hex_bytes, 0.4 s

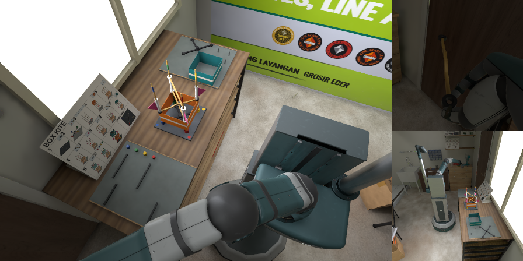R -398 690 -150, -4 91 -40, -99 0 10, 5, tips 16 30 124, 17 61 126, 5 40 64. Base. Camera 1076, -3 88 48, 100 3 0

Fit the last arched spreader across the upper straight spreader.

7FE7F8806800800800FFF8008008008008008008008008005038007FF
